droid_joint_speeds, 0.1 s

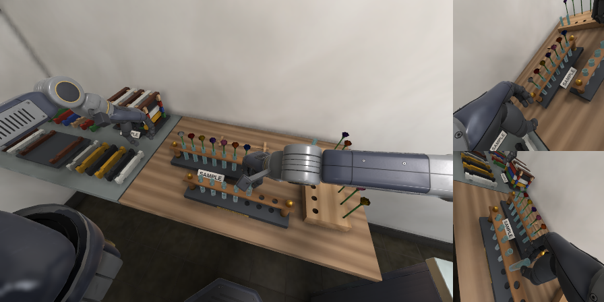R joints 23 102 -101 112 63 -53 63, 424 33 173, 2 1 -100, 77 64 2, 11, tips 15 31 124, 24 58 125, 6 56 125, -10 41 63, -22 39 57. L joints 91 98 -87 94 113 -58 -26, 450 410 228, 0 0 -100, -91 42 0, 32, tips 14 -23 124, 24 -70 125, 6 -70 125, -10 -40 66, -22 -39 59. Torso joints 549. Base. Camera 110 23 631, 66 19 -73, 27 -96 0

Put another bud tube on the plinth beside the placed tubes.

[-0.10, -0.27, -0.38, -0.06, -0.53, 0.16, 0.29, 1.00, 0.000, 0.000, 0.000, 0.000, 0.000, 0.000, 0.000, 0.000, 0.000, 0.000, 0.000, 0.000, 0.000, 0.000, 0.000, 0.00, -0.02, -0.02, 0.01, -0.01, 0.02, -0.01, 0.67, 0.000, 0.000, 0.000, 0.000, 0.000, 0.000, 0.000, 0.000, 0.000, 0.000, 0.000, 0.000, 0.000, 0.000, 0.000, 0.009, 0.000, 0.000, 0.00]
